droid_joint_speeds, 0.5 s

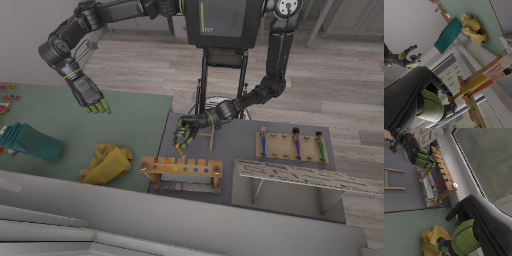R joints 71 74 -57 93 107 -74 -35, 474 -370 293, 0 0 -100, 62 78 1, 22, tips 15 21 124, 15 72 125, 7 44 74, -10 40 66, -21 39 60. L joints 20 7 -39 99 45 -21 -115, 539 -91 209, 97 -25 0, 25 97 0, 2, tips 15 -35 124, 16 -60 126, 7 -45 62, -10 -43 56, -22 -42 51. Torso joints 430. Base. Camera 819 71 871, -46 -17 -87, -20 98 -8

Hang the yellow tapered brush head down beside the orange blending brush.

[0.00, 0.00, 0.00, 0.00, 0.00, 0.00, 0.00, 0.77, 0.000, 0.000, 0.000, 0.000, 0.000, 0.000, 0.000, 0.000, 0.000, 0.000, 0.000, 0.000, 0.000, 0.000, 0.000, 0.14, 0.05, -0.08, -0.12, 0.15, 0.07, -0.03, 1.00, 0.000, 0.002, 0.001, 0.002, 0.003, 0.001, 0.000, 0.000, 0.000, 0.000, 0.000, 0.000, 0.000, 0.000, 0.000, 0.000, 0.000, 0.000, 0.000]
